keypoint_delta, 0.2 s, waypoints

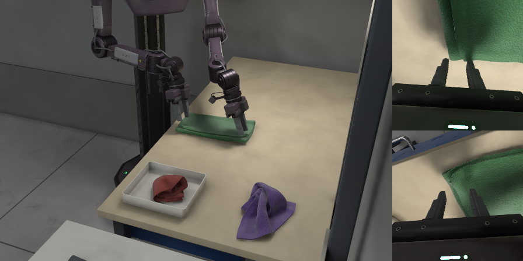R -51 870 1608, 18 95 -24, 56 10 82, 42. L 184 883 1524, 30 92 -25, 46 9 88, 32. Base. Camera 1737, 0 50 86, 100 0 0

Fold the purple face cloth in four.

R500482486493499495514496490 L499484498503501504491503500 B500500500
